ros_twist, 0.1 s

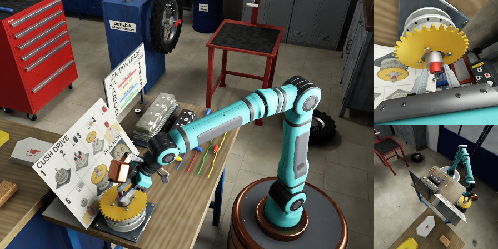R 836 -22 132, 68 -9 -73, 13 99 0, 39. Base. Camera 981 786 1055, -34 -71 -62, -90 43 0

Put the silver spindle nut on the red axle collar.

twist: {linear: {x: -0.014, y: -0.003, z: 0.141}, angular: {x: 0.00, y: 0.00, z: 0.00}}
gripper: {position: 0.039}
cmd_vel: {linear: {x: 0.000, y: 0.000}, angular: {z: 0.00}}
